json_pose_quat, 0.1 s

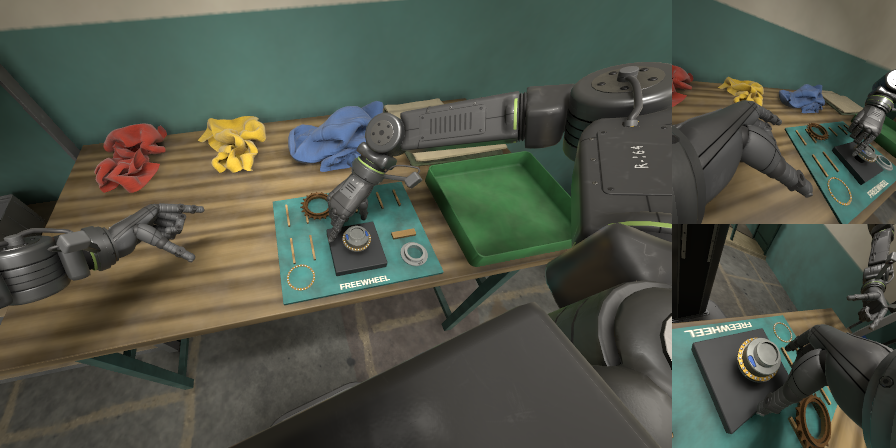R 429 -187 67, -2 3 -100, -29 96 3, 54, tips 13 -6 104, 13 85 105, 5 37 62, -8 34 55, -18 33 50. L 471 89 151, -24 -81 -54, -96 29 -1, 61, tips 13 11 103, 13 -89 104, 5 -37 63, -8 -33 56, -18 -33 50. Base. Head -23 54. Camera 120 -29 563, 53 -23 -81, -39 -92 0
{"right": {"position": [0.429, -0.187, 0.067], "rotation": [0.007, 0.148, -0.989, -0.015], "gripper": 0.054, "thumb": [0.013, -0.006, 0.104], "index": [0.013, 0.085, 0.105], "middle": [0.005, 0.037, 0.062], "ring": [-0.008, 0.034, 0.055], "little": [-0.018, 0.033, 0.050]}, "left": {"position": [0.471, 0.089, 0.151], "rotation": [0.382, 0.523, -0.705, 0.288], "gripper": 0.061, "thumb": [0.013, 0.011, 0.103], "index": [0.013, -0.089, 0.104], "middle": [0.005, -0.037, 0.063], "ring": [-0.008, -0.033, 0.056], "little": [-0.018, -0.033, 0.050]}, "base": [0.000, 0.000, 0.000], "head": [-0.399, 0.949]}

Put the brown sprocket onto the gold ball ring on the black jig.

{"right": {"position": [0.495, -0.171, 0.067], "rotation": [0.003, 0.148, -0.989, -0.007], "thumb": [0.013, -0.007, 0.104], "little": [-0.017, 0.032, 0.050]}, "left": {"position": [0.472, 0.090, 0.150], "thumb": [0.013, 0.010, 0.103], "ring": [-0.009, -0.033, 0.056]}}
